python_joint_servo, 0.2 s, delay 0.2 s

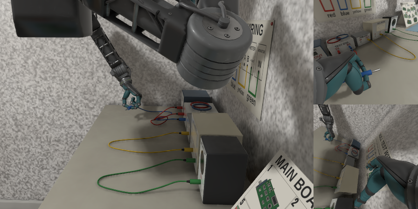R joints 50 40 -37 138 64 -97 18, 390 -96 464, 8 -10 -99, 60 80 -3, 96, tips 15 -12 123, 21 106 124, 4 106 125, -13 107 122. L joints 7 84 -66 88 -15 36 88, 266 438 63, -26 -35 -90, -82 57 2, 3, tips 18 -34 106, 19 -58 108, 7 -45 63, -10 -43 56. Torso joints 688. Base. Camera 59 -849 495, 25 92 -30, 97 -25 2
right.servo_j([0.870, 0.699, -0.650, 2.408, 1.110, -1.701, 0.306])
right.gripper.move(0.096)
right.move_thumb(0.015, -0.012, 0.123)
right.move_index(0.021, 0.106, 0.124)
right.move_middle(0.004, 0.106, 0.125)
right.move_ring(-0.013, 0.107, 0.122)
left.servo_j([0.117, 1.458, -1.152, 1.532, -0.267, 0.625, 1.529])
left.gripper.move(0.003)
left.move_thumb(0.018, -0.034, 0.106)
left.move_index(0.019, -0.058, 0.108)
left.move_middle(0.007, -0.045, 0.063)
left.move_ring(-0.010, -0.043, 0.056)
torso.move(0.688)
base.move(0.000, 0.000, 0.000)

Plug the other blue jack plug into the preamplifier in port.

left.servo_j([-0.057, 1.472, -1.030, 1.738, 0.344, 0.252, 1.215])
left.gripper.move(0.000)
left.move_thumb(0.019, -0.041, 0.103)
left.move_index(0.020, -0.048, 0.103)
